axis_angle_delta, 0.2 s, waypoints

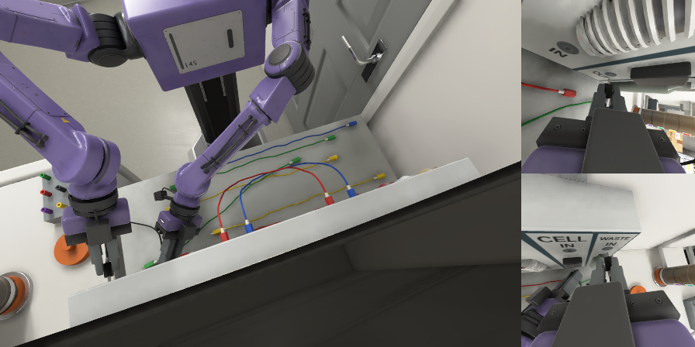R 599 -330 259, 63 -32 -70, -2 -92 40, 14. L 602 -267 98, 63 -59 -51, -2 -67 75, 14. Base. Camera 717 -68 776, -34 13 -93, 34 94 0

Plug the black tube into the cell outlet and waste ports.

right position: 0.0 -0.1 0.0; gripper: 0.8
left position: -0.1 -0.1 0.0; rotation: 0.22 -0.41 0.89 0.5; gripper: 0.9
base: 0.0 0.0 0.0
